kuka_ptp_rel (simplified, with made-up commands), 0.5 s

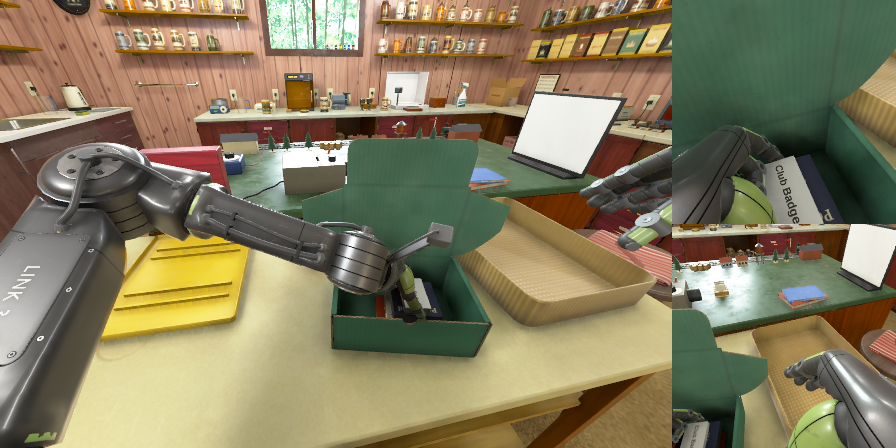R joints 93 65 -34 116 -89 100 -100, 403 -254 278, 17 54 -82, 95 -31 0, 96, tips 15 -12 123, 21 106 124, 4 106 125, -13 107 122, -28 104 102. L joints 114 20 -107 116 58 -57 129, 457 -76 57, 4 -53 -85, -99 -11 1, 50, tips 17 -4 124, 16 -93 126, 6 -45 63, -10 -43 56, -22 -42 51. Torso joints 242. Base. Head 10 32. Camera 109 13 414, 84 14 -52, 17 -99 0

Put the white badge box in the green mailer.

R: PTP_REL {A1 0.04, A2 0.00, A3 0.01, A4 0.05, A5 0.02, A6 0.03, A7 0.05}
L: PTP_REL {A1 0.00, A2 0.03, A3 0.02, A4 0.07, A5 -0.03, A6 -0.04, A7 0.03}
L: GRIP(59.2)
L: SET_thumb({thumb_x -1.1, thumb_y 6.1, thumb_z 0.1})
L: SET_index({index_x -0.1, index_y -3.2, index_z 0.0})
L: SET_middle({middle_x 0.0, middle_y 1.1, middle_z 9.1})
L: SET_ring({ring_x 0.2, ring_y 2.9, ring_z 8.0})
L: SET_little({little_x -0.4, little_y 0.8, little_z 5.3})
